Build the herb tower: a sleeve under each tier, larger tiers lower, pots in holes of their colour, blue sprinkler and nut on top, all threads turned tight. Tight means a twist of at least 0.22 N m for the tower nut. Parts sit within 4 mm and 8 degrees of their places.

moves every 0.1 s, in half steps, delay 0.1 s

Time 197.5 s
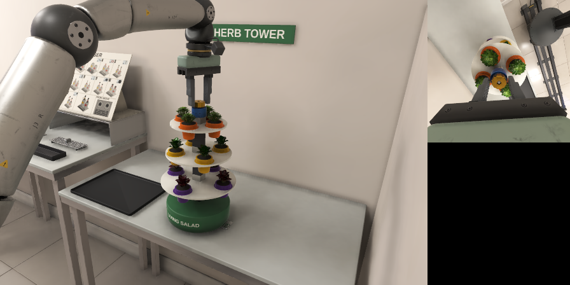C520 R492549456501600501437501422042e441504382

R500500500500390500500
R500500500500416498500
R500500500500458498500
hold
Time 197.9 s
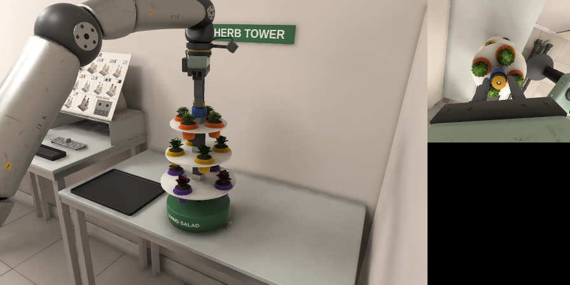C520 R492549456501600501501501400042e443503380

hold
R498500500500502500483
hold
hold
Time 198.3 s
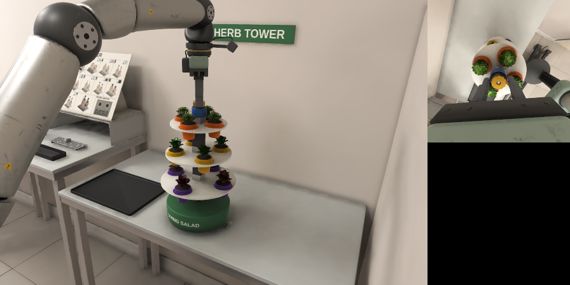C520 R492549456501600501503501400032e442503380

hold
R500500500500524502500
R500500500500568502492
R500500500500600500500
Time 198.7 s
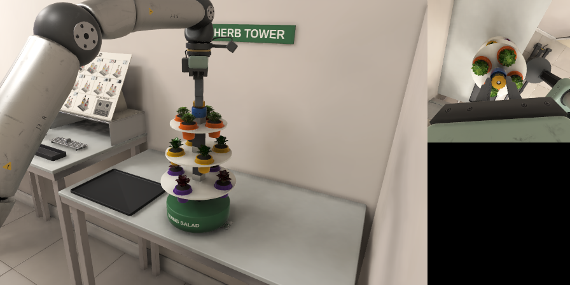C520 R492549456501600501496501400032e442503381

R500500500500610500500
R500500500500610500500
R500500500500610502500
R500500500500610502500
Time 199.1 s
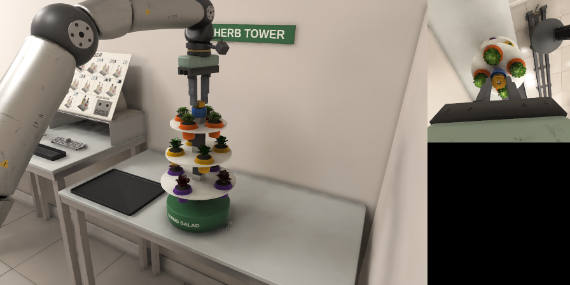C520 R492549455501600501419501441031e440504383

R500500500500612502500e483506514
R500500500500612502500
R500502500500610502500
R500502500500610502500
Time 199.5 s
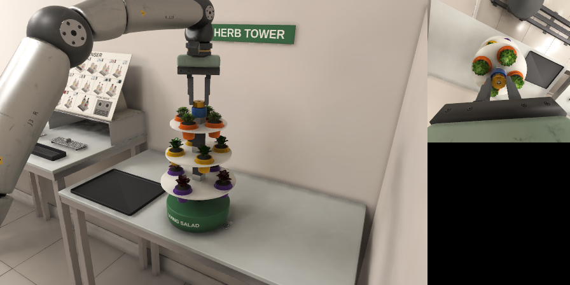C520 R492549455501600500401501511031e437505385

R500502500502610502500
R502502500502610502500
R502502500500612502500
R502500500500612502500
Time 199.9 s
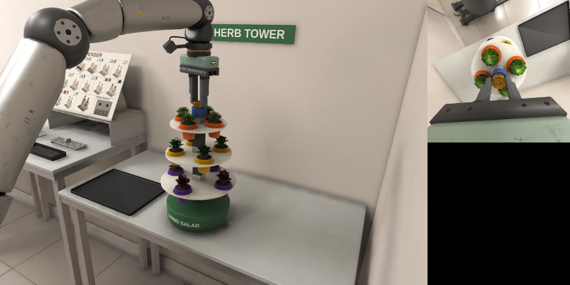C520 R492549456500600500450500586031e434506388

R502500500502610500500
R502500500502610500500
R502502500502610500500e486508516
R502502500502610500500
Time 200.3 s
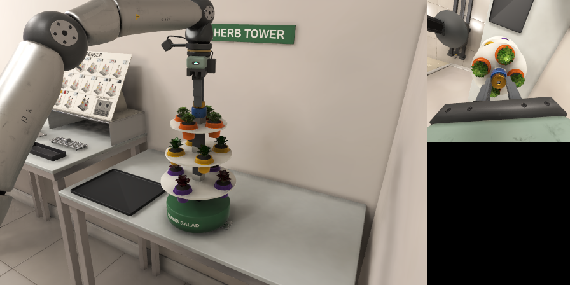C520 R492549456500600500520500598031e433506389

R502502500500612500500
R502502500500612500500
R502502500500610500500
R502502500500610500500
